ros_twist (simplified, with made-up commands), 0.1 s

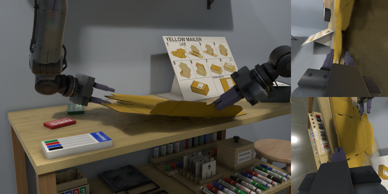R 215 -62 67, 60 50 -63, 76 -11 64, 3. L 521 147 62, 0 -95 -33, 0 33 -95, 35. Base. Camera -326 535 254, 83 -52 -21, -54 -84 0

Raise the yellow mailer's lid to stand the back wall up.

right_twist: {linear: {x: 0.000, y: 0.000, z: 0.000}, angular: {x: 0.00, y: 0.00, z: 0.00}}
right_gripper: {position: 0.000}
left_twist: {linear: {x: 0.002, y: -0.056, z: -0.017}, angular: {x: 0.00, y: -0.02, z: -0.04}}
left_gripper: {position: 0.000}
cmd_vel: {linear: {x: 0.000, y: 0.000}, angular: {z: 0.00}}
